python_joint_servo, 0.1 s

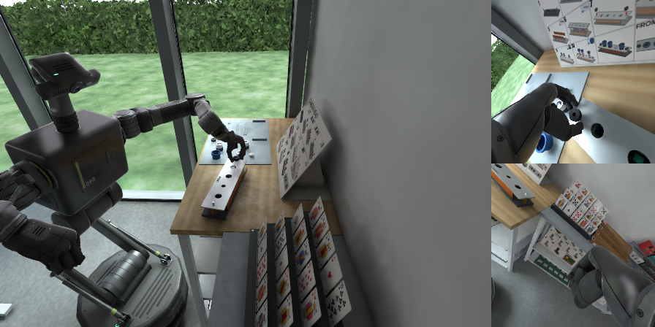R joints 120 94 -78 137 -83 80 -152, 343 -307 167, 0 0 -100, 94 33 0, 0, tips 21 44 80, 17 48 125, 6 43 74, -10 40 66, -22 39 59. L joints 99 63 -83 117 58 -111 110, 477 357 72, 1 0 -100, -45 -89 0, 34, tips 15 -22 124, 24 -71 125, 7 -71 125, -10 -40 66, -22 -39 59. Torso joints 184. Base. Camera 837 -506 654, -29 78 -55, 94 33 -3
right.servo_j([2.103, 1.632, -1.367, 2.398, -1.444, 1.394, -2.659])
right.gripper.move(0.000)
right.move_thumb(0.021, 0.044, 0.080)
right.move_index(0.017, 0.048, 0.125)
right.move_middle(0.006, 0.043, 0.074)
right.move_ring(-0.010, 0.040, 0.066)
right.move_little(-0.022, 0.039, 0.059)
left.servo_j([1.722, 1.094, -1.451, 2.047, 1.007, -1.934, 1.912])
left.gripper.move(0.034)
left.move_thumb(0.015, -0.022, 0.124)
left.move_index(0.024, -0.071, 0.125)
left.move_middle(0.007, -0.071, 0.125)
left.move_ring(-0.010, -0.040, 0.066)
left.move_little(-0.022, -0.039, 0.059)
torso.move(0.184)
base.move(0.000, 0.000, 0.000)

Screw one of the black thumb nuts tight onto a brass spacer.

right.move_middle(0.006, 0.043, 0.075)
left.servo_j([1.722, 1.096, -1.453, 2.048, 1.006, -1.929, 1.902])
left.gripper.move(0.033)
left.move_little(-0.021, -0.039, 0.059)
